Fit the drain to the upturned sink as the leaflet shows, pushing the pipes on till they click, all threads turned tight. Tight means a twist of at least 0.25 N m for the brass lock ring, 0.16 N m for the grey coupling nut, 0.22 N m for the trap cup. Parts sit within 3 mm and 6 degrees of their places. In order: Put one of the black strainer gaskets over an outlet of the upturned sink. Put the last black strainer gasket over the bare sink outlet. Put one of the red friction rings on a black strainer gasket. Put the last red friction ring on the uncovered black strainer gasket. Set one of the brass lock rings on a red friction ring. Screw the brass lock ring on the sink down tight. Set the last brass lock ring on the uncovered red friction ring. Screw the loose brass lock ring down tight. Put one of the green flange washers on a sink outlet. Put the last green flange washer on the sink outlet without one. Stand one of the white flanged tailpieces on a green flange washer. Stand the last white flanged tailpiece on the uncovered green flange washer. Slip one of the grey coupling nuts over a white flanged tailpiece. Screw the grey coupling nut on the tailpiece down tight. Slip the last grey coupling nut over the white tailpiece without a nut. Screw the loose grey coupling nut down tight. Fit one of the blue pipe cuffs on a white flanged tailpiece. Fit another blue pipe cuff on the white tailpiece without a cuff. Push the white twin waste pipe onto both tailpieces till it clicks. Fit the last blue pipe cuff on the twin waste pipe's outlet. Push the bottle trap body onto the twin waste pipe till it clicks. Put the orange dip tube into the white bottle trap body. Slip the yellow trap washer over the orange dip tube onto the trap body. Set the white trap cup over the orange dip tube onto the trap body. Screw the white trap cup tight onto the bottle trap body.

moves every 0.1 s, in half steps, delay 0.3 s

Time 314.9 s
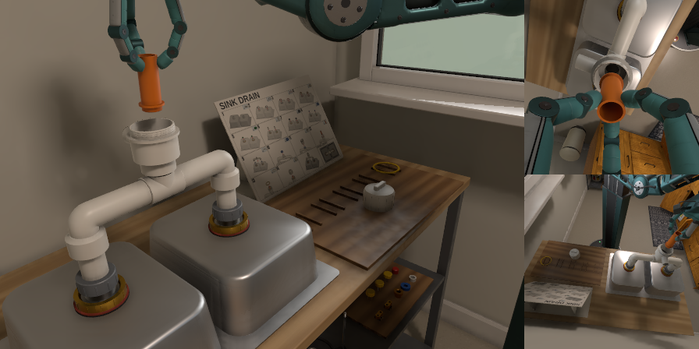C525 R458524400497600501562502422024t500479652i518510652m483510652e524506392

Ri480486488m519488489
R500500500500500503500i480486488m519488489
Ri480485488m519488489
Ri480485488m519488489
R500506500i480485488m519488489
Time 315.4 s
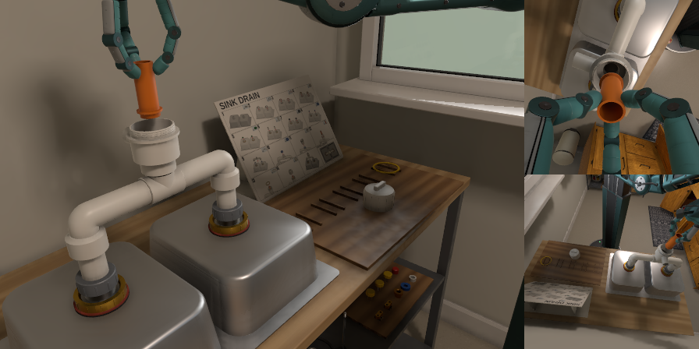C525 R457526400501600500563500422024t500479651i518510652m483510652e524503392

R500522500501500499500i480485487m519488489
R501538499i480485487m519488489
R501546499503500500500i480485487m519488489
R500546500i480485487m519488489
R500542500i480485487m519488489
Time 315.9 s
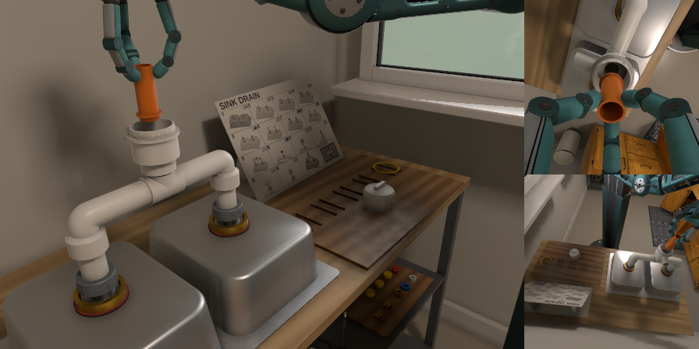C525 R457528400500600500563500422024t500479651i518510652m483510652e524505392

R500534500i480485487m519488489
R500524500i480485487m519488489
R500518500i480485487m519488489
R503518500i480485487m519488489
R503518500i481485488m519488490
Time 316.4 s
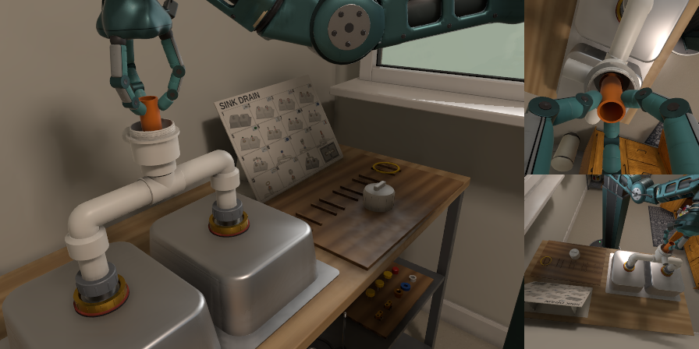C525 R457540399500600502563501422024t500479651i518510652m483510652e525515392

R500524500i481485488m519488489
R499526501i481485488m519488489
R499526501i481485488m519488490
R496518501i481485488m518488490
R500504500i481485488m518488489
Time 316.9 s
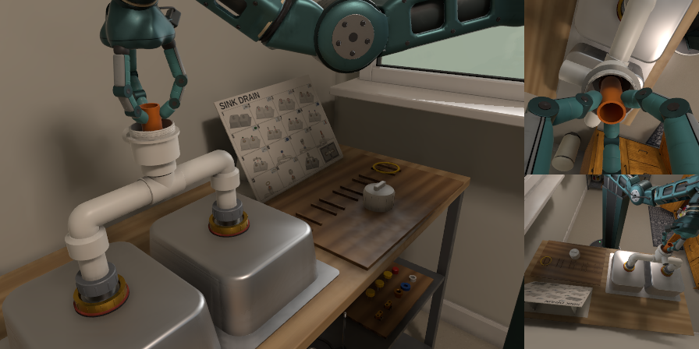C525 R457542399499600502563502422024t500480651i518510652m483510652e526517392

R500502500t500509496i489491494m511493495
R499502501t500501500i499499500m501499500
Rt500499500i501500500m499500500
R500502500t500499500i501500500m499501500
Rt500498499i501501499m499501499
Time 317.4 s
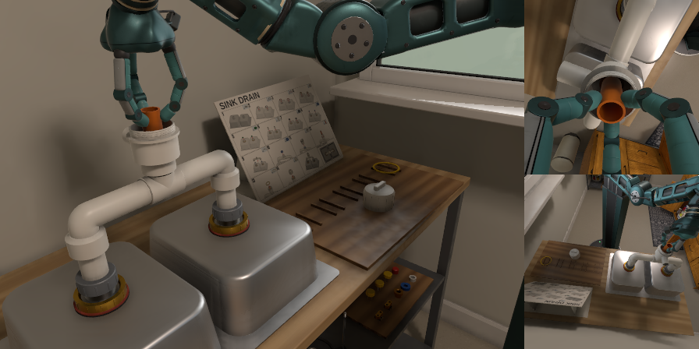C525 R457543399500600502563502422024t500479651i518510652m483510652e526518392

Ri502501500m498501500
Rt500498500m498501500
Rt500499500
Rt500500501i502501500m497501500
Rt500499501
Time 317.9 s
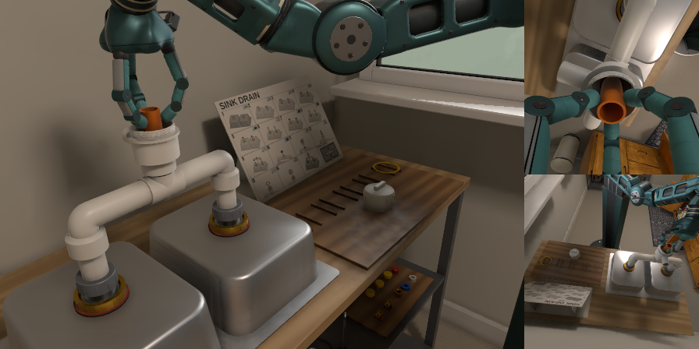C525 R457544399500600502563501422031t500476651i521512652m480511652e526518392

Rm498501500
hold
Rt500499500
R501490501500500503500t500494500i505503500m495503500
R501472501498500510500t500489500i510506500m490506500
R514460515495504515500t500485500i514508500m486508500
R541460541498508518500t500483500i515509500m485509500
R560470564501512521500t500484500i514508500m486508500
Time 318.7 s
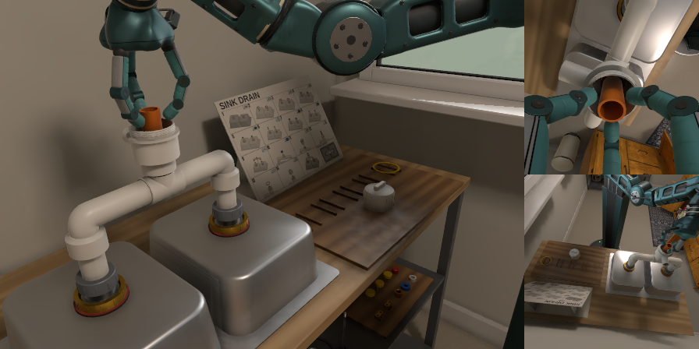C525 R457542399498600501563502422041t500471652i525514652m475514652e526518392

R571488576501516527500
R577504582501518527500
R577514584504520521500
R574516584505520514500
R571518584503522509500
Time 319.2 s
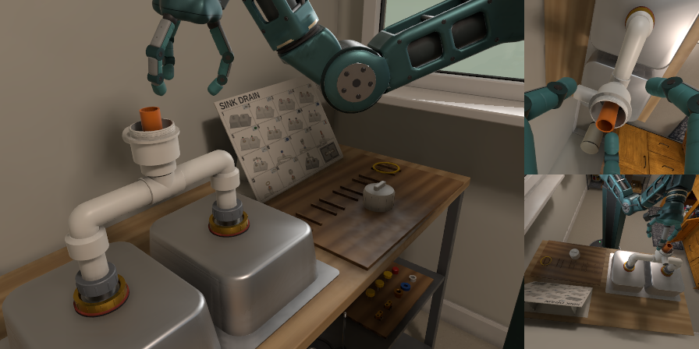C525 R470535414476597502553514416086t500449652i544525652m456525652e531532398

R570522586501522504500
R568524584501524504500
R567524583501524501500
R567524583501524501500
R567526583501526501500
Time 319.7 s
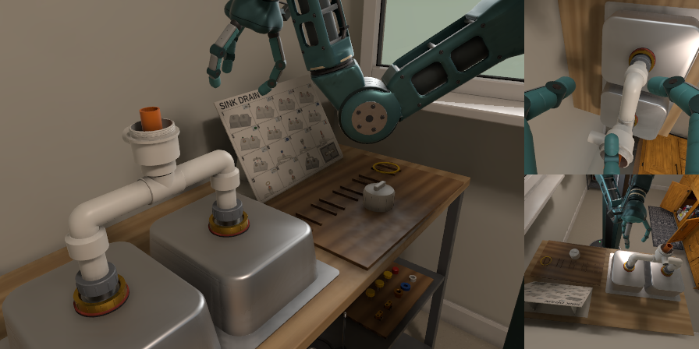C525 R490539437466593510533522408088t500448652i545526652m455526652e541549410

R567528583500528497500
R567528583499528496500
R568528581497528497500
R567530580497530497500
R567530580497532497500
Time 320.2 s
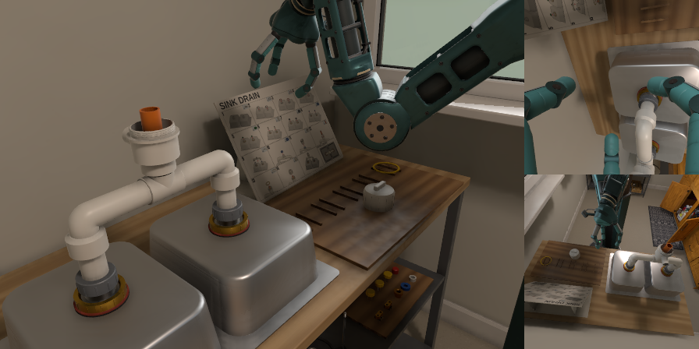C525 R508547460468593518509522403088t500448652i545526652m455526652e551557422

R567532580496534498500
R566532578494534497500
R568534578492536494500
R570534577492536494500
R568534576490536495500
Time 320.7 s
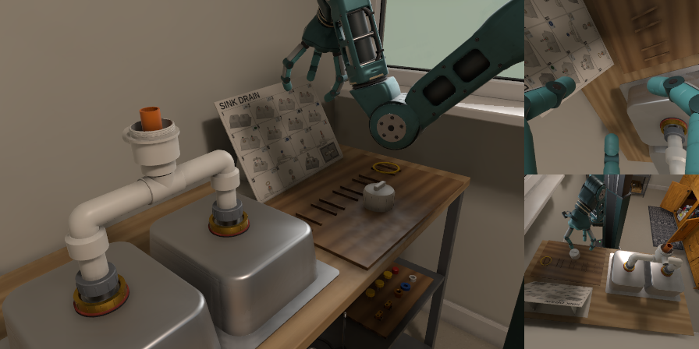C525 R527555483476595522480518404088t500448652i545526652m455526652e562562433

R570536574490538495500
R571536573489538494500
R573538572487536495500
R573540572486536497500
R574540570486538497500
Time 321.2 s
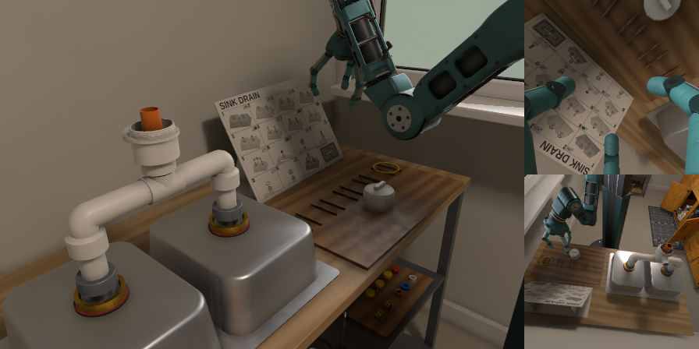C525 R547565504488597519448510415088t500448652i545526652m455526652e571562444

R577542567486538494500
R576544563487536495500
R576546560489536497500
R577550559490538498500
R573556555493536498500
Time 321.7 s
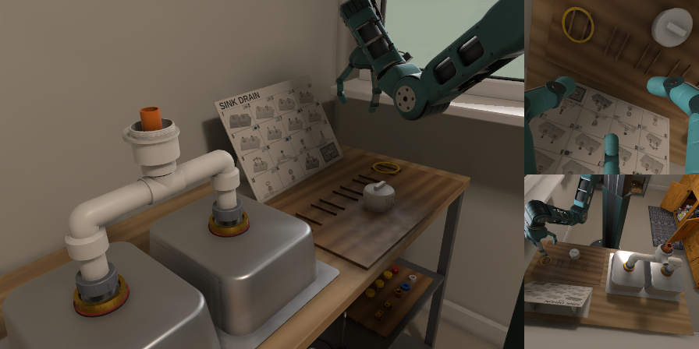C525 R568577523497600507422502437088t500448652i545526652m455526652e580556457

R569562547496532498500
R554558534499524499500
R531548518501514499500
R513534507
R501516501
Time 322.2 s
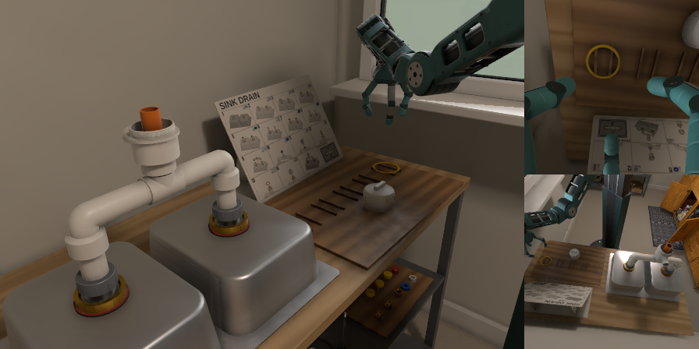C525 R588592537500600499406499466088t500448652i545526652m455526652e589547468

hold
R499500499500500500500
R500500500
hold
hold
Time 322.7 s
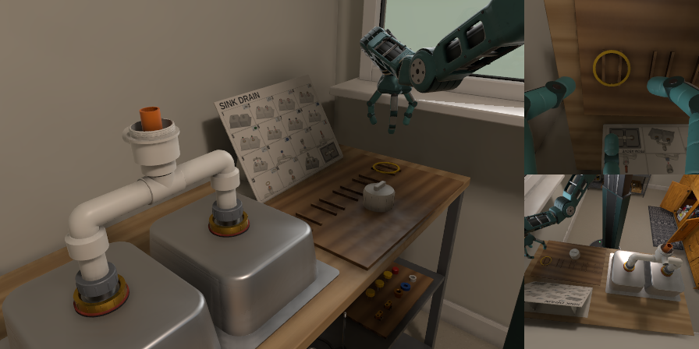C525 R591598539500600500405500470088t500448652i545526652m455526652e591546470

R500502500
R500512500e500514500
R500528500e500530500
R500542500e500540500
R500552500e500542500
R500550500e500542500
R500540500e500540500
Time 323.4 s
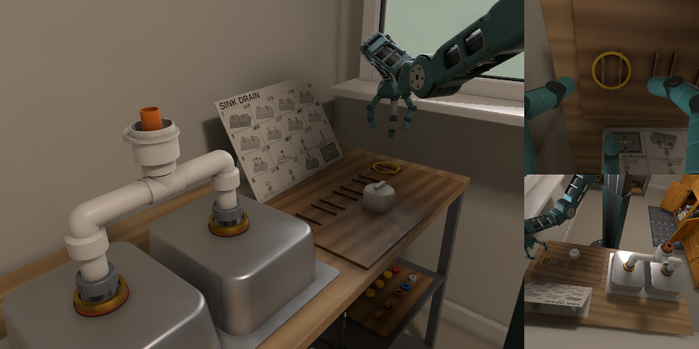C525 R591603539500600500405500470088t500448652i545526652m455526652e591549470

R500536500e500540500
R500538500e500542500
R500540500e500542500
R500540500e500542500
R500536500e500540500
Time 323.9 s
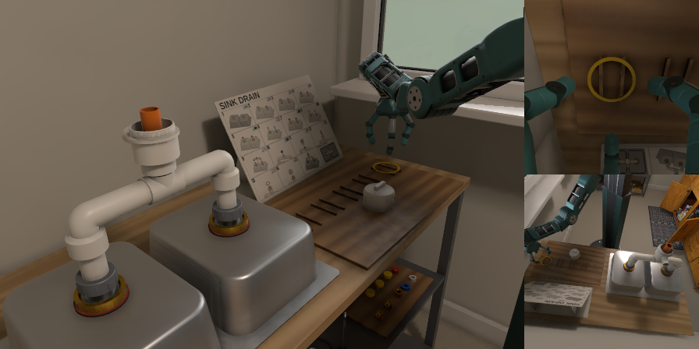C525 R591615539500600500405500470088t500448652i545526652m455526652e591561470

R500526500e500538500
hold
hold
R500500500
hold
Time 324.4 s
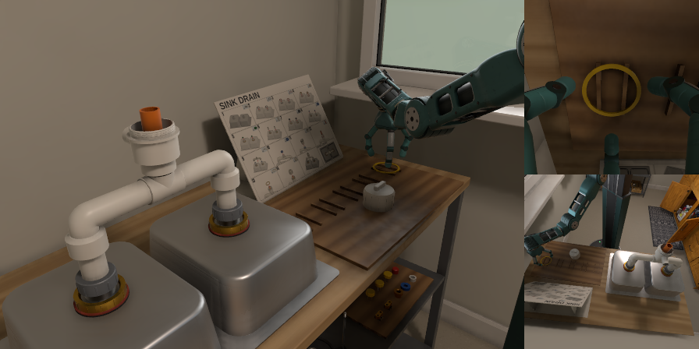C525 R591624539500600500405500470088t500448652i545526652m455526652e591572470

hold
R500512500
R501524499
R501530499
R500530500
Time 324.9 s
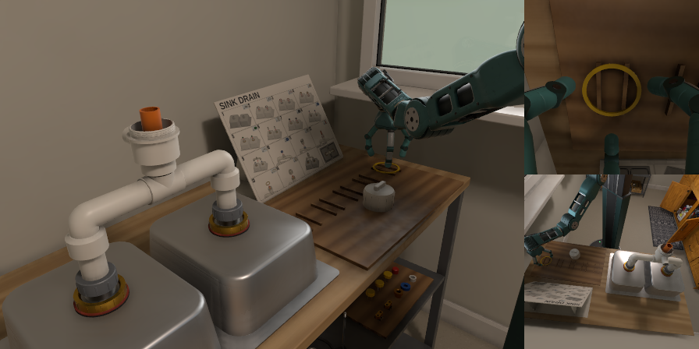C525 R591624539500600500405500470088t500448652i545526652m455526652e591572470

R500526500
R500520500
hold
R500502500
Rt500503500i498499500m503499500
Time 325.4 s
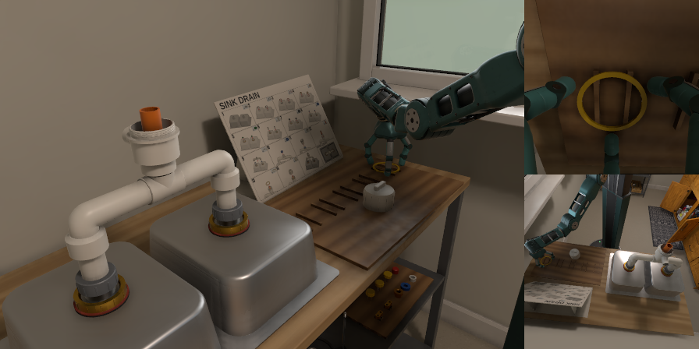C525 R591632539500600500405500470088t500448652i545526652m455526652e591573470

Rt500505500i496497500m504497500
Rt500505500
Rt500505500i496497500m504498500
Rt500505500i496498500m504498500
Rt500501500i496498500m504498500
Rt500502500
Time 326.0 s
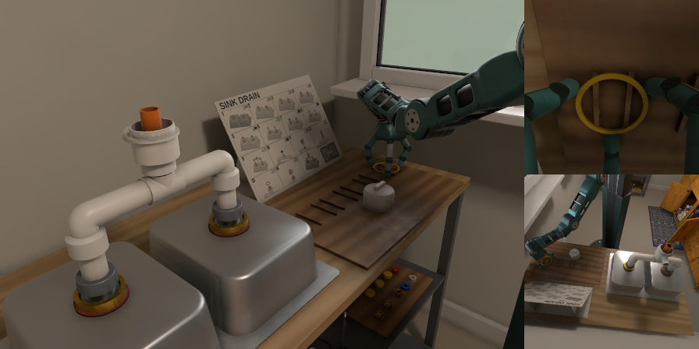C525 R591633539500600500405500470080t500453652i542524652m458524652e591573470

Rt500506499i492495499m508495499
Rt500510499i488493498m512493498
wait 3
R500498500
R500490500e500490500
R500480500e500478500
R500468500e500466500
R499458499e500460500
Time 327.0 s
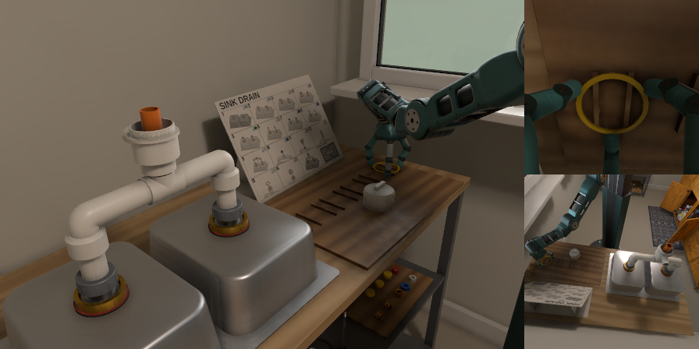C525 R591633539500600500405500470075t500455653i540523652m460523652e591573470

R500450500e500458500
R500450500e500460500
R500456500e500460500
R500460500e500460500
R500462500e500460500
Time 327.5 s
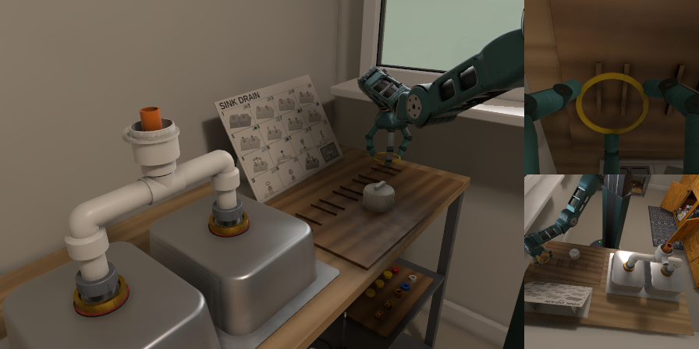C525 R591623539500600500405500470075t500455653i540523652m460523652e591564470

R500462500e500460500
R500460500e500460500
R500462500e500460500
R500460500e500460500
R501460499e500460500
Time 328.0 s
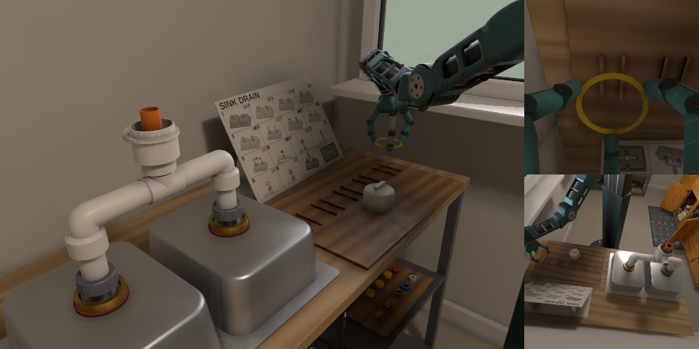C525 R591611539500600500405500470075t500455653i540523652m460523652e591553470

R501460499e500458500
R500458500e500456500
R500458500e500458500
R500458500e500460500
R500460500e500460500
